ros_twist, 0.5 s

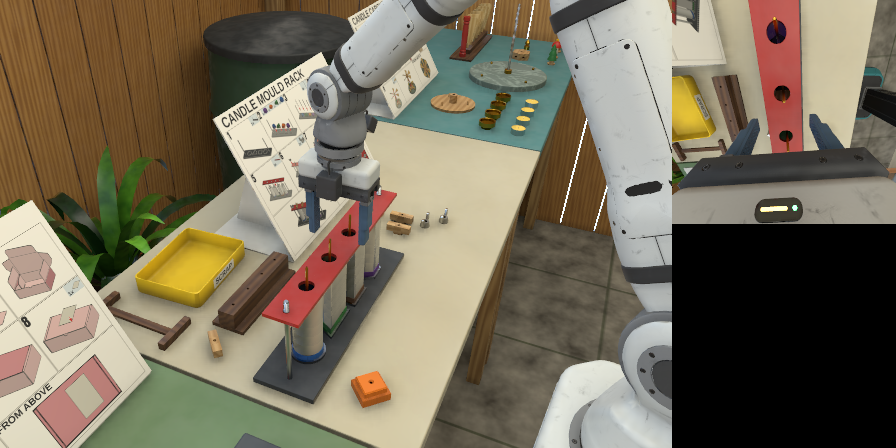R 534 -154 171, -1 0 -100, -99 -11 1, 72. Base. Camera 150 509 686, 42 -72 -55, -86 -51 1

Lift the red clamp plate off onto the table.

twist: {linear: {x: 0.000, y: -0.001, z: -0.041}, angular: {x: 0.00, y: 0.00, z: 0.00}}
gripper: {position: 0.072}
cmd_vel: {linear: {x: 0.000, y: 0.000}, angular: {z: 0.000}}
